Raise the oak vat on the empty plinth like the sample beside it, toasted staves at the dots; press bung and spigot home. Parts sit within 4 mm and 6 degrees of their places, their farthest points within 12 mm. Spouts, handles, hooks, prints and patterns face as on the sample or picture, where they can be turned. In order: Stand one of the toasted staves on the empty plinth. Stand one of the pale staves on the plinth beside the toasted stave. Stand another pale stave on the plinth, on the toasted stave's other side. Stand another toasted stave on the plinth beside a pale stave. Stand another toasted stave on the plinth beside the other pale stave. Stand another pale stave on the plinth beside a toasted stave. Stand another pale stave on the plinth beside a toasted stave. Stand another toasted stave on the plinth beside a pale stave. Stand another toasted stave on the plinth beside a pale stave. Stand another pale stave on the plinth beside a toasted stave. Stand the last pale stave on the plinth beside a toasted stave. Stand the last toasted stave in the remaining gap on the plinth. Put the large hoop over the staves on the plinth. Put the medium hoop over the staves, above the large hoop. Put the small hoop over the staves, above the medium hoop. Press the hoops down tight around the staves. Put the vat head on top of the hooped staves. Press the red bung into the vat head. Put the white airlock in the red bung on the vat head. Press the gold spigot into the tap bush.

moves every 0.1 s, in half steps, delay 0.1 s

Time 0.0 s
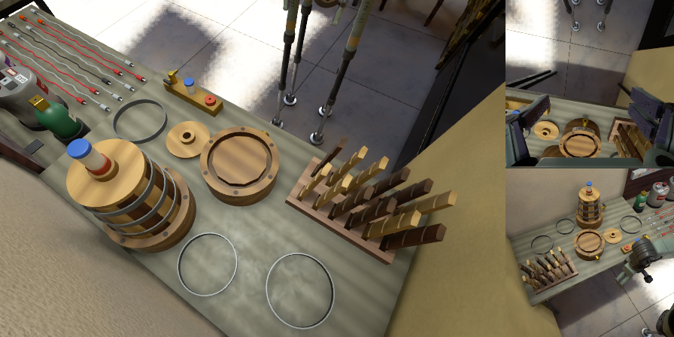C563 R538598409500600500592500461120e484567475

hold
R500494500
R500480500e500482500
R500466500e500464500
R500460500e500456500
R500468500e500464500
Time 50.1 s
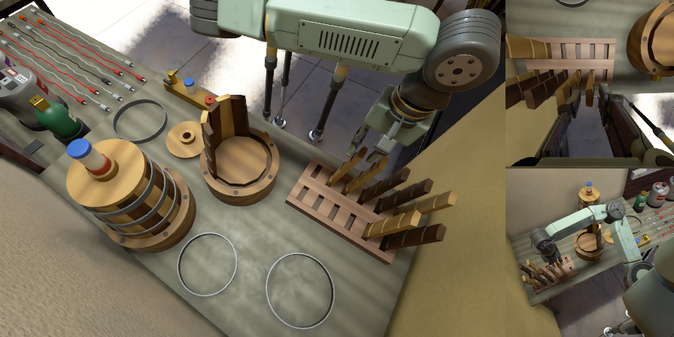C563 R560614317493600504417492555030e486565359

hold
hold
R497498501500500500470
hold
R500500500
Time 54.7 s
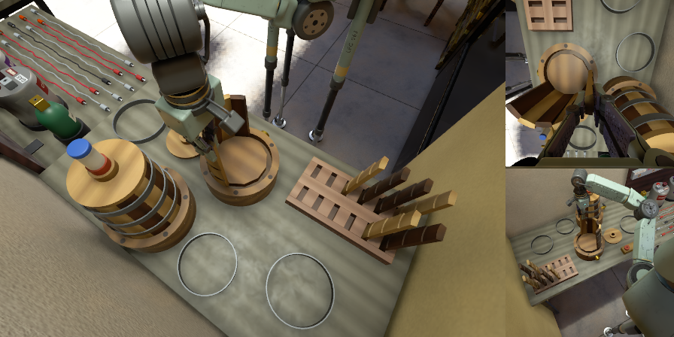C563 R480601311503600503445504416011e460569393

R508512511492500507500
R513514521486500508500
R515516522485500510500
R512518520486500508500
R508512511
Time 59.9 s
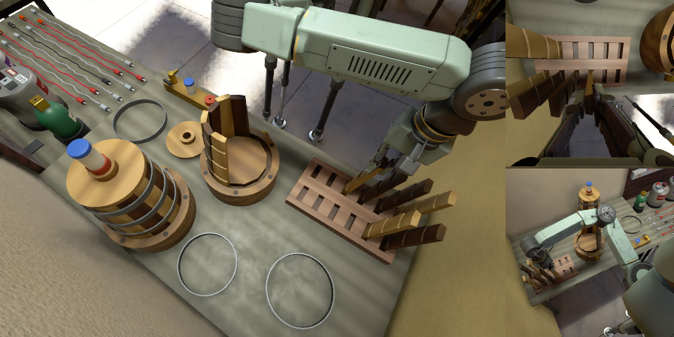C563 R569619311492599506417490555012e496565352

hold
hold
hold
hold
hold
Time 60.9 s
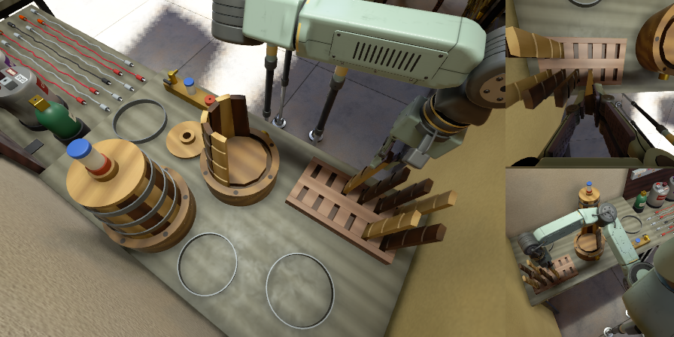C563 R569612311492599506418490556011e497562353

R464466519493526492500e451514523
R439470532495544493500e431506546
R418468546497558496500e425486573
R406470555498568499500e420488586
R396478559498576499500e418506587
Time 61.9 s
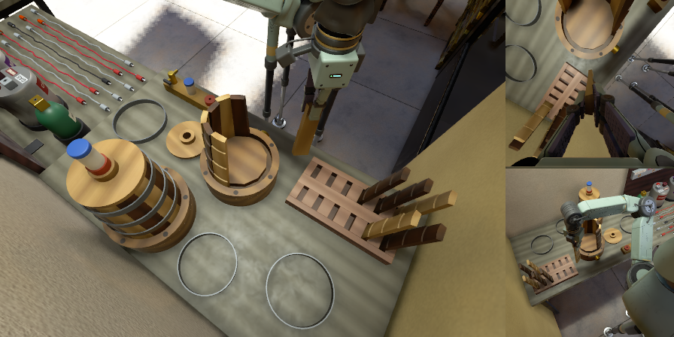C563 R532598332501600499495501600011e464561393

R406500551499568502500
R428500540499552502500e495484596
R450500529499536502500e503484568
R476500514499518502500
R491500504
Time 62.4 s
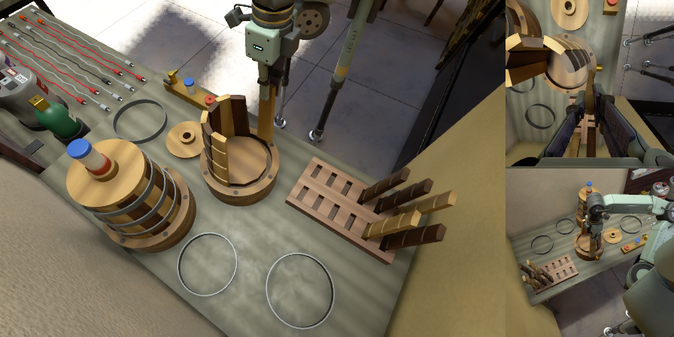C563 R508598345499600497553503585011e460559420

R498500499502502501500
hold
R500500500500500500500
hold
R487506502500498500500
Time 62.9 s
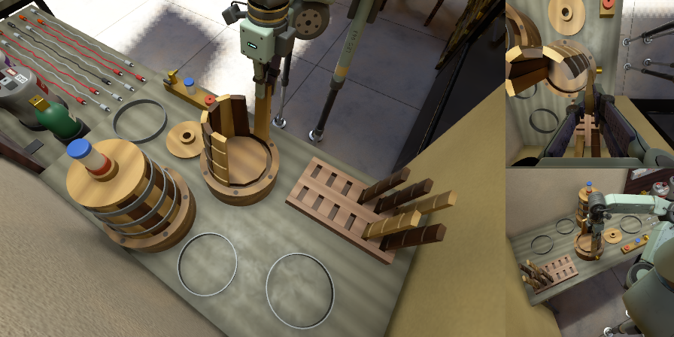C563 R507598346498600497556503583011e460559421

R477510504
R480514503
R493512501
R503508504
R507506508
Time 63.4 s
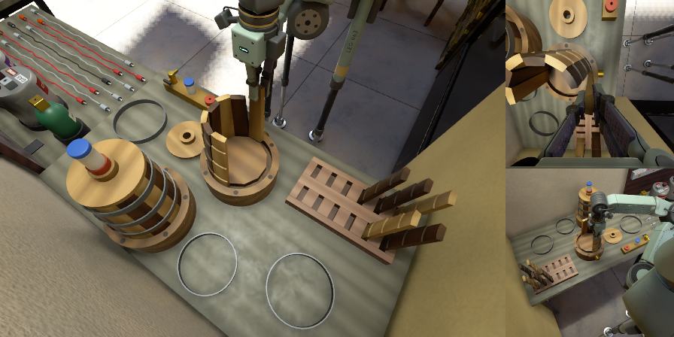C563 R503600346498600497555503583011e459561423

R503506506
R498510499
R492512489508500493500
R487514479514500492500
R486516476515498490500
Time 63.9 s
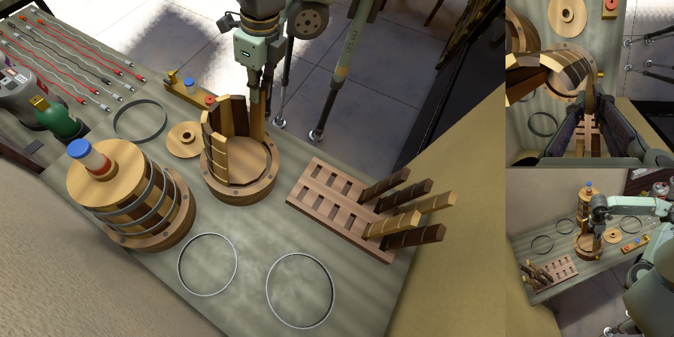C563 R503603346499600498555502583011e458562423

R488518480512500491500
R492512489507500495500
hold
hold
hold
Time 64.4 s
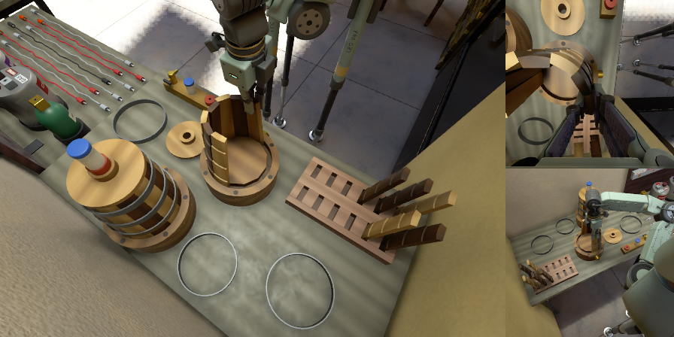C563 R501606342505600507554491583011e457564417

hold
R500502500500500500515
hold
hold
hold
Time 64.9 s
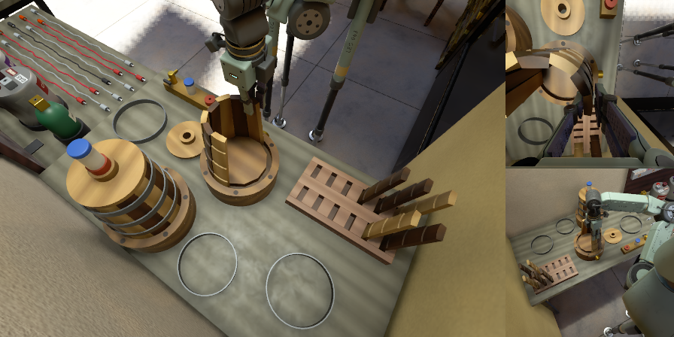C563 R501606342505600507555491583020e457564417

hold
hold
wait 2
R499470497
R498444495500498500504
R510442490500492500500e513480480
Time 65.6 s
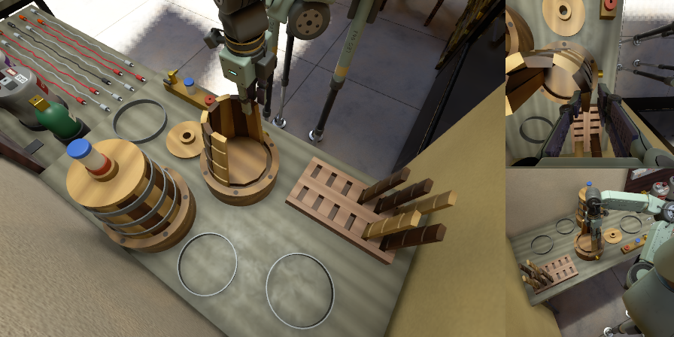C563 R501602342505600507554491583026e458563417

R526458482500484500500e513486464
R556474469500470500500e517486436
R581484456499456502500e523486412
R601496449499442502500e533492395
R612506446500436500500e543498385
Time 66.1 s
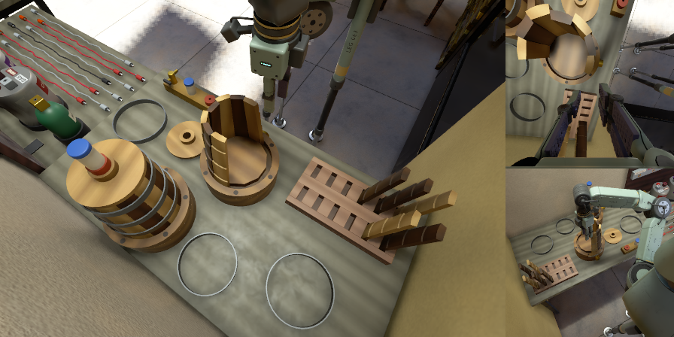C563 R514593334503600508531492595030e462558404

R620514445500434500500e550504381
R619520447498434499500e557510385
R619526447498432499500e565516390
R617528446498434499500e574520395
R620530445498432499500
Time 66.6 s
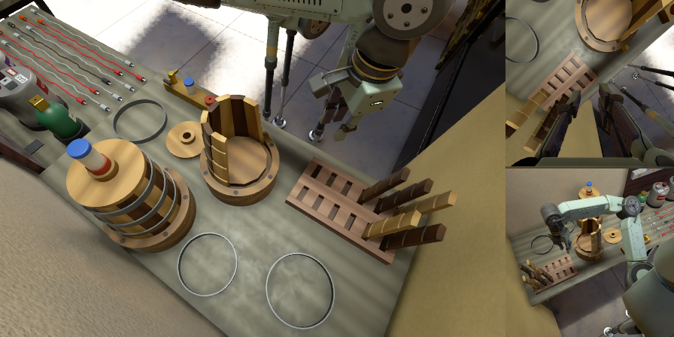C563 R542597321498600508477491597030e477559373

R618530448498434499500
R615532449496436498500
R607530452496440498500
R583526461499452497500
R558520473499466497500
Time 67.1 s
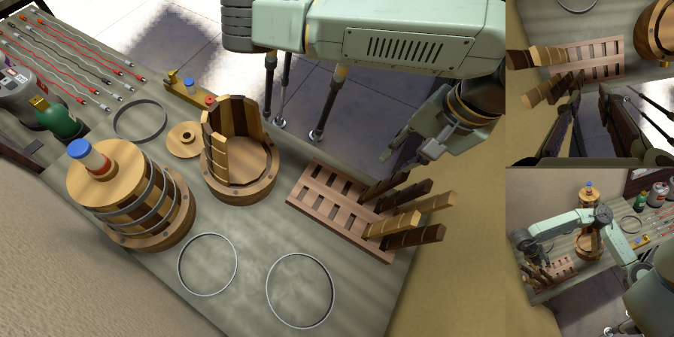C563 R574606307494600505424492564030e500565350

R528510486498482499500
R510504494
hold
R498500499
R498504499
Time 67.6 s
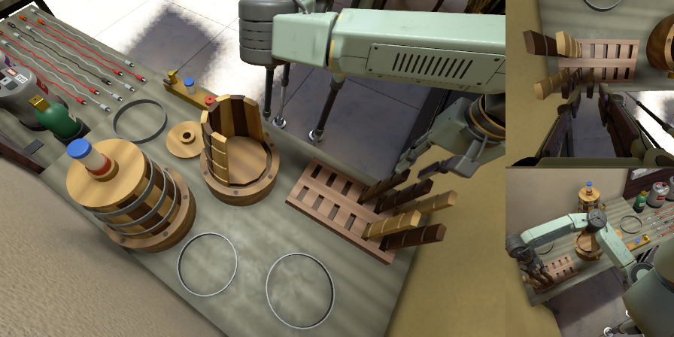C563 R580608304493600504417492555030e508567345

R497524501
R495546502500502500500
R493554501502502501500e489528491
R495548502503502504500e496526491
R499528502
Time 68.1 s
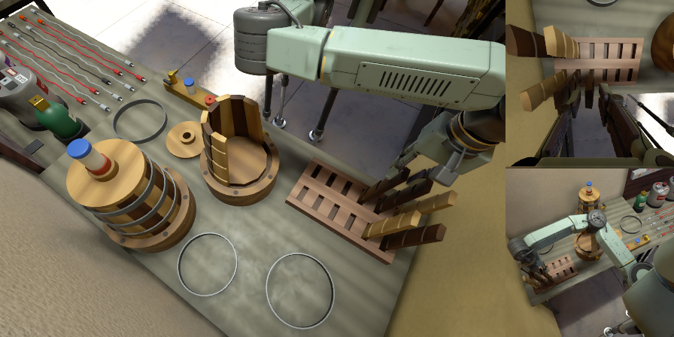C563 R579617304493600505417491556030e505570345

hold
hold
R498500499500500500470
hold
hold
hold
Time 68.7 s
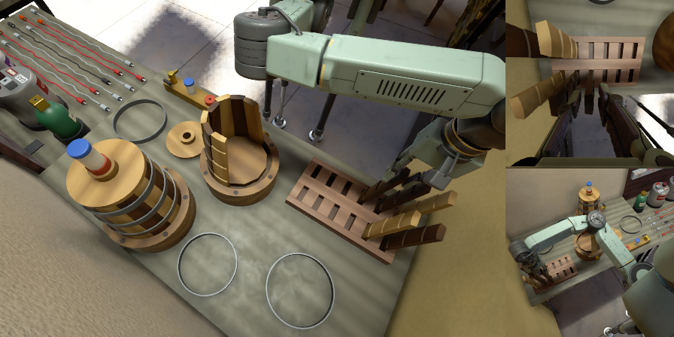C563 R579619304492600505418490556026e505572344

hold
hold
hold
hold
hold
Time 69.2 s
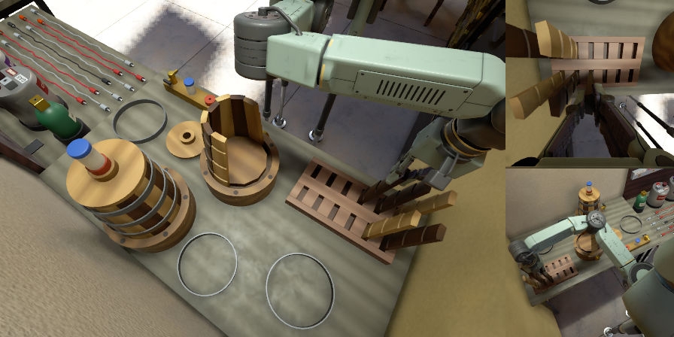C563 R579619304492600505418490556011e505572344

hold
hold
hold
R500480500
R500458500
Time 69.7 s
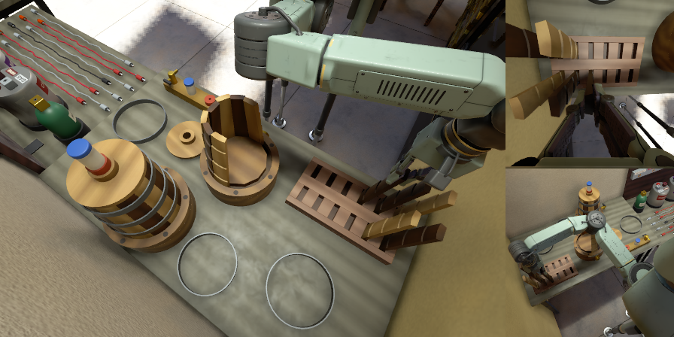C563 R579619304492600505418490556011e505572344

R497440501500498500500
R493438501498494499500
R477450501497482494500
R456462501496468491500
R427468501498450492500
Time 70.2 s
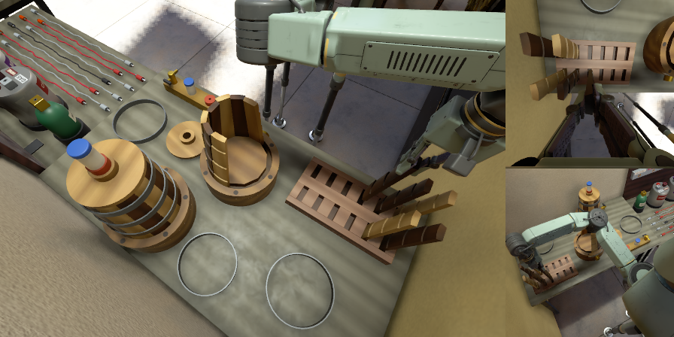C563 R578607305493600504416491553011e505567347

R403468501498432495500
R386472503499420497500e419510547
R379480504499414497500e419504556
R376490505501412498500e421500564
R375496504501410498500e428500568
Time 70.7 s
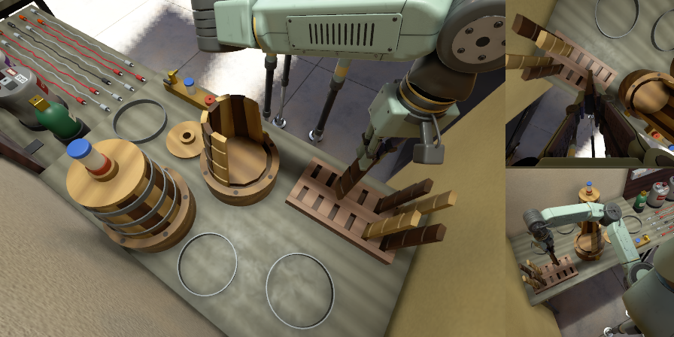C563 R552598305498600499400498493011e485569357

R375500504503408499500e436506565
R375500502504410497500e446502564
R377500503504412497500e454502559
R379500504503412499500e461496558
R383500504502414501500e472488555
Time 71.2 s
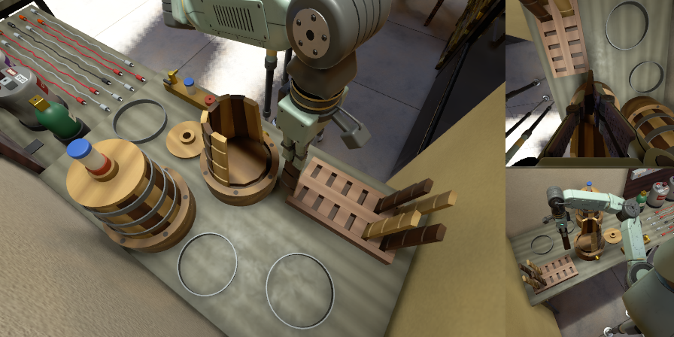C563 R522598306501600500430501429011e469570374

R398500503502426501500e479498539
R420500504502442501500e485506524
R446500502502460501500e491500516
R473500499502478501500e500492509
hold
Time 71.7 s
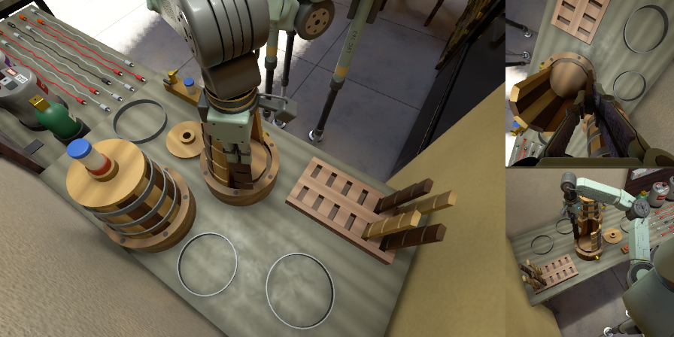C563 R495598307501600503490503401011e464570384

hold
hold
hold
hold
R490504506
R480508512
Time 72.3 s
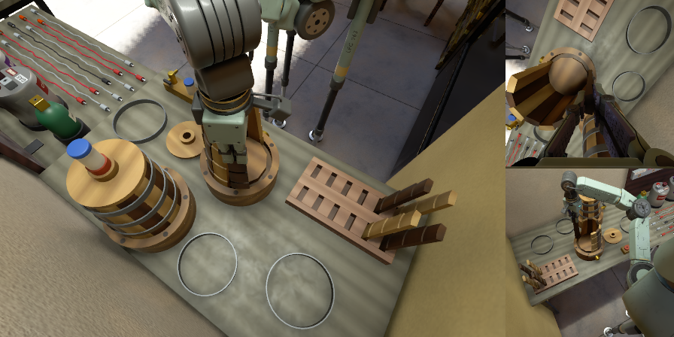C563 R494598307501600504493504400011e464569384

R483512511
R494512503
R500510496
R500506488
R499506493
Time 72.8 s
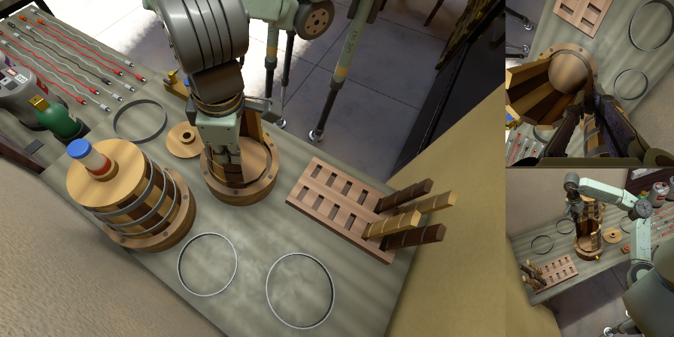C563 R491601308501600504493504400011e462571386

R502510501497500501500
R501512514490500501500
R502512526484500500500
R501516528482500499500
R501518523486500501500
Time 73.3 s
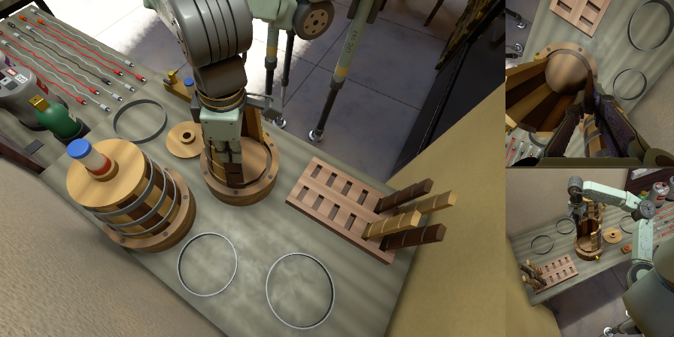C563 R491604311500600496493496400011e460572391

R499512513493500501500
hold
hold
hold
R502502501500500500515
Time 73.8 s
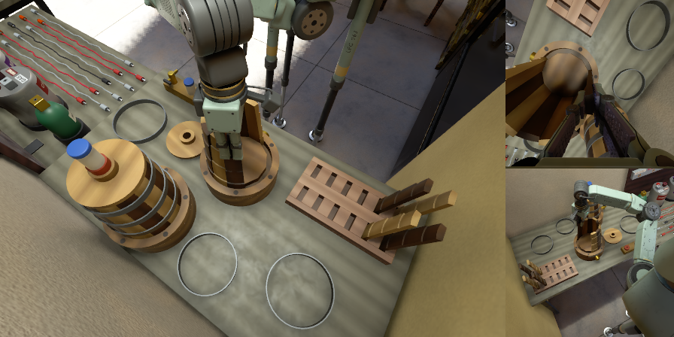C563 R491606314500600491494491401011e456575397

hold
hold
hold
hold
hold
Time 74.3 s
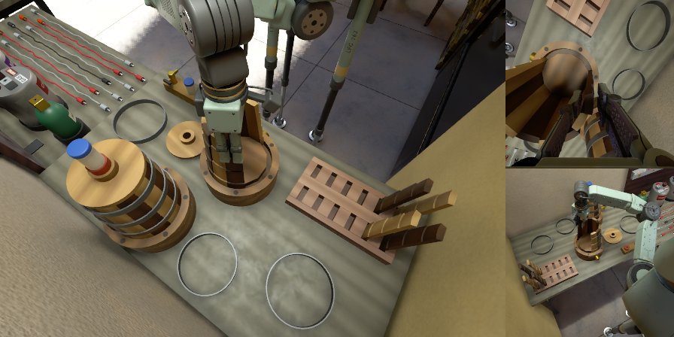C563 R491606314500600491494491401026e456575397

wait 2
R499470502
R503444504500500500504
R514442503500508500500
R532458500500518500500
R561474493502536501500
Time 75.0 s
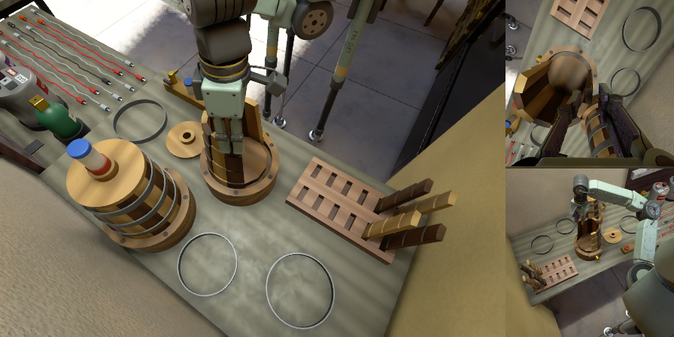C563 R493596314499600491489491401030e458570396

R587484487502552501500
R610494483500566500500
R623502481498574499500e549468436
R625508480499578497500e551488421
R628516479499580497500e559496414
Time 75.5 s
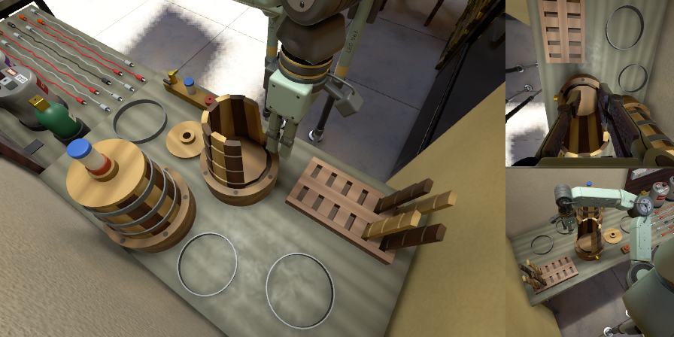C563 R519594310495600493440491420030e469559385

R627520477501580498500e565502410
R629520478500580500500e574504411
R627522477498580499500e577512415
R624524477498578499500e584504427
R624526477498580499500e590512429
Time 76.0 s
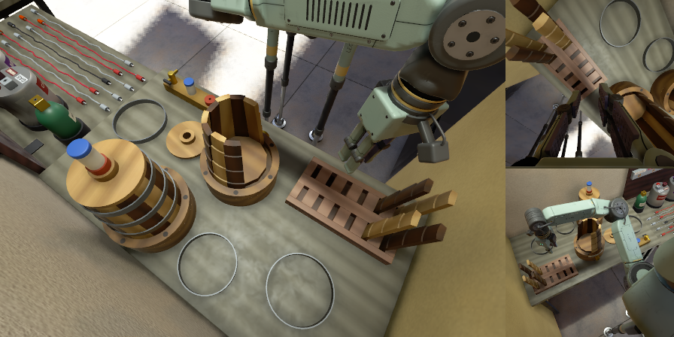C563 R553599304492600499402492480030e487560362

R622526478498578499500e592516437
R619530479498576499500
R609526480499570497500
R587520484498554499500
R560514487498538499500
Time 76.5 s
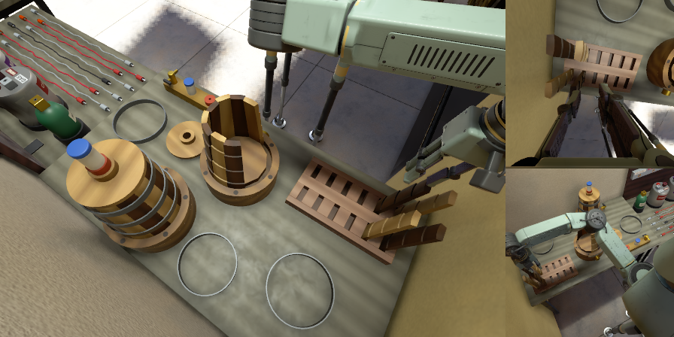C563 R584606299493600504411492544030e512561347

R529508493498520499500
hold
hold
hold
R497524501
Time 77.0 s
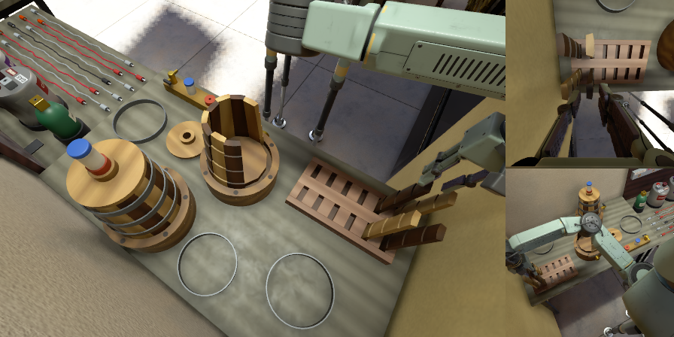C563 R589608298493600504417492555030e519562344

R496546503
R495556502502500501500
R495548502503500504500
R496530500
R499512502502500501500
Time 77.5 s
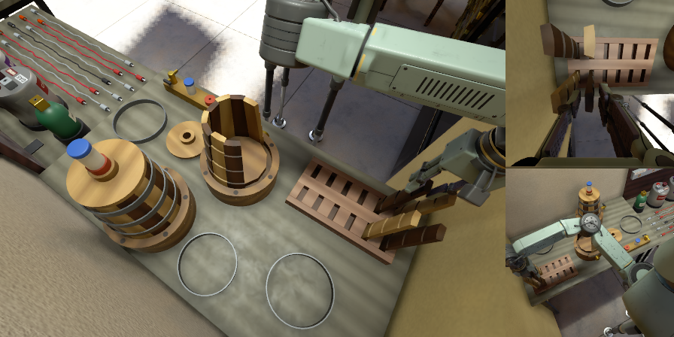C563 R588618298492600505417490555030e517565343

hold
R500498500500500500470
hold
hold
hold
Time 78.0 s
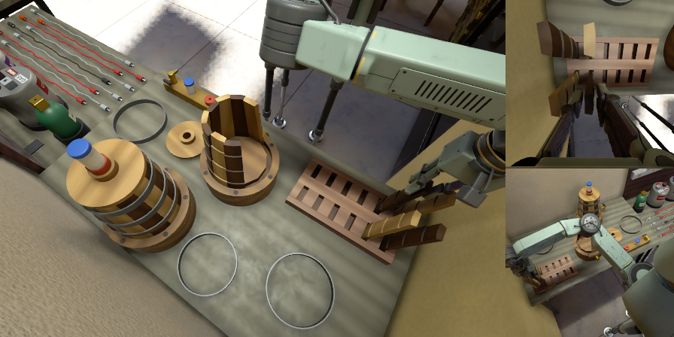C563 R588619298492600505417490555019e517566343

hold
hold
hold
hold
hold
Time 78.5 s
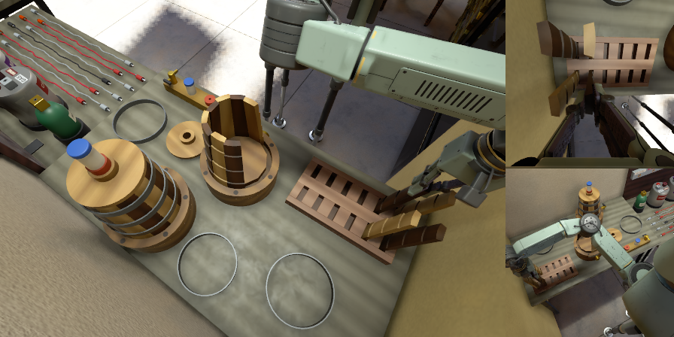C563 R588619298492600505417490555011e517566343

hold
hold
hold
R500480500
R500458500
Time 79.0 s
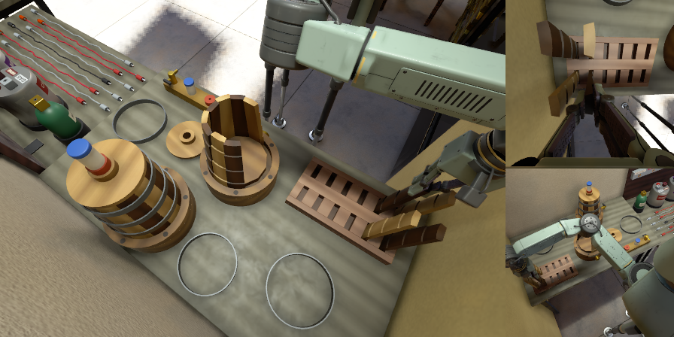C563 R588619298492599505417490555011e517566343

R496440503498496499500
R494436503499488497500
R479448509498468495500
R465466517498444492500
R452474524497426494500
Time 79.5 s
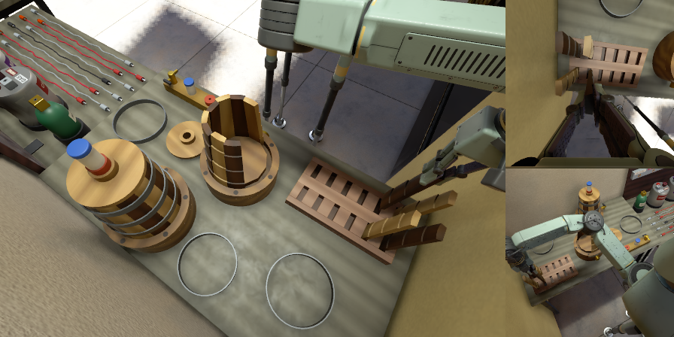C563 R585605299494600503409493541011e516561346

R446476527498412495500
R443478528501408498500e437524515
R441482529501406498500
R441486529503406499500
R441490529502404501500
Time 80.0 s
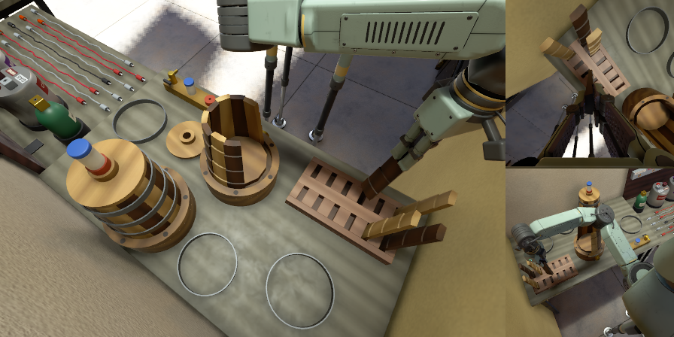C563 R571599307498600498407497464011e499565351

R442494530502404501500e446516527
R442496530503406499500e446512532
R441496532503406499500e446504539
R441500529502404501500e448506540
R441502529502404501500e453500545
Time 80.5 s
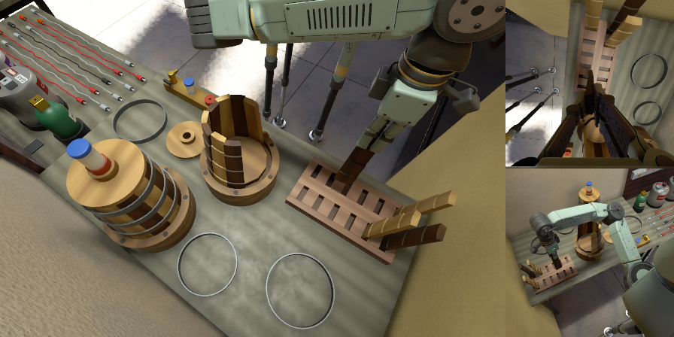C563 R555598315500600498466498406011e484569358

R442500530504406502500e457498545
R442498530504406502500e459492550
R442500530502406501500e460498548
R442500530502406501500e461500549
R441500529504404502500e464496553
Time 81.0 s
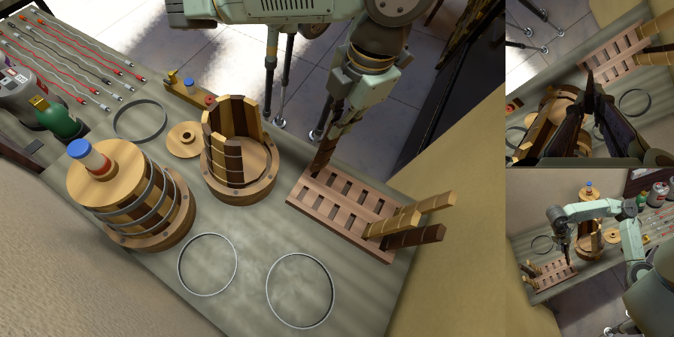C563 R540598322500600499549499413011e472569371

R441500529503406504500e469492556
R441500529501404503500e470492559
R442500530501404503500e470498559
R441498529501404503500e471502557
R441500529501406503500e473504558
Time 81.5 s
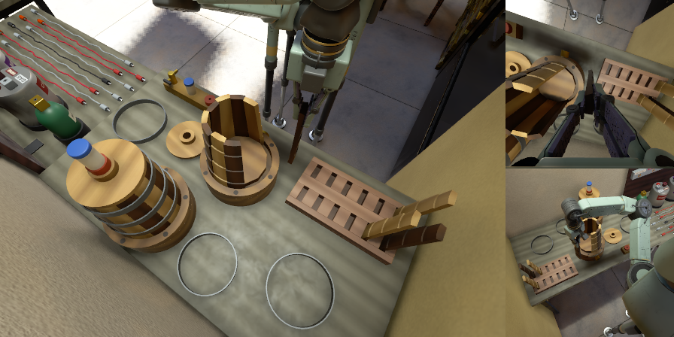C563 R525598330499600500598501480011e463568386

R444500526501410503500e474506554
R458500522501428503500e481516535
R471500516501448503500
R484500509499472502500
R494500503500490500500
